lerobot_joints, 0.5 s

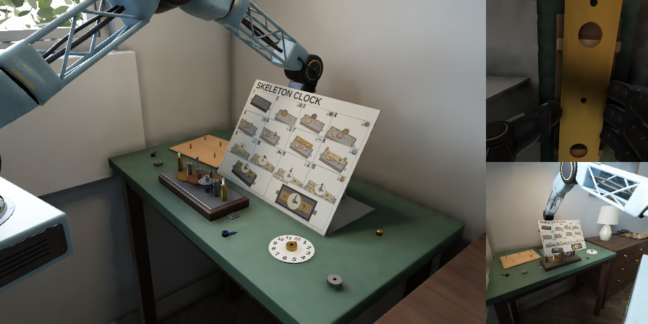R joints 3 56 -14 68 14 56 -2, 894 -154 30, 2 -1 -100, 96 -28 2, 46, tips 0 -17 175, 30 52 178, 0 52 178, -30 52 178. Torso joints 460. Base. Camera -81 -659 494, 74 54 -40, 59 -80 0
{"j1.pos": 3.0, "j2.pos": 56.2, "j3.pos": -13.9, "j4.pos": 68.4, "j5.pos": 13.8, "j6.pos": 55.7, "j7.pos": -2.4, "grip.pos": 30, "thumb_x.pos": 0.0, "thumb_y.pos": -17.4, "thumb_z.pos": 175.1, "index_x.pos": 30.3, "index_y.pos": 52.4, "index_z.pos": 178.0, "middle_x.pos": 0.0, "middle_y.pos": 52.3, "middle_z.pos": 178.1, "ring_x.pos": -30.3, "ring_y.pos": 52.2, "ring_z.pos": 177.9, "t1.pos": 459.8, "forward.pos": 0.0, "left.pos": 0.0, "turn_left.pos": 0.0}

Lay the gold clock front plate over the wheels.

{"j1.pos": 2.9, "j2.pos": 55.0, "j3.pos": -14.0, "j4.pos": 68.3, "j5.pos": 13.5, "j6.pos": 57.1, "j7.pos": -2.2, "grip.pos": 21, "thumb_x.pos": 0.0, "thumb_y.pos": 0.5, "thumb_z.pos": 167.1, "index_x.pos": 30.3, "index_y.pos": 42.9, "index_z.pos": 177.1, "middle_x.pos": 0.0, "middle_y.pos": 41.8, "middle_z.pos": 177.3, "ring_x.pos": -30.3, "ring_y.pos": 41.9, "ring_z.pos": 177.0, "t1.pos": 460.0, "forward.pos": 0.2, "left.pos": 0.0, "turn_left.pos": 0.0}
